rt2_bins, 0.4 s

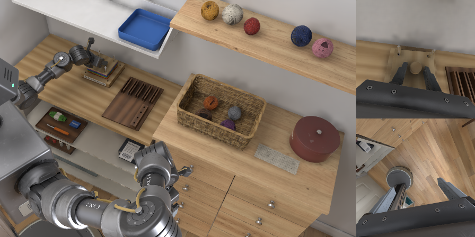R 328 -413 338, 0 0 -100, 0 -100 0, 110. L 703 441 90, 68 18 -71, 26 -97 0, 42. Base. Camera -32 -734 1415, 47 39 -79, 72 -68 9

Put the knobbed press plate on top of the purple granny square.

0 128 128 128 128 128 128 0 91 116 159 128 128 128 157 128 128 128
